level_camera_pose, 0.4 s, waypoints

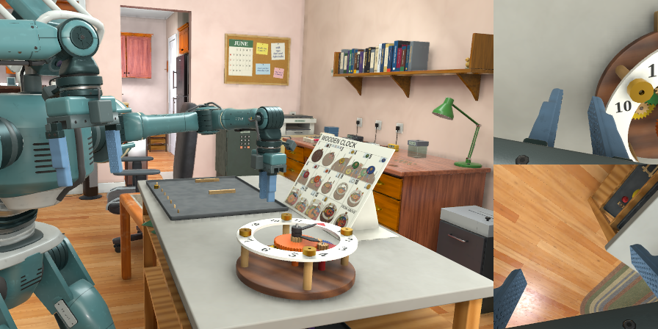R -249 141 690, 12 99 -4, 36 0 93, 110. L 63 284 1127, 0 100 0, 46 0 -89, 28. Base. Camera 424, 0 17 98, 100 -3 0
R438535422512599496536500593110 L516571532500600500546500411028 B500500500

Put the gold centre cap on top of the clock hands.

L497574562501600501544500410028
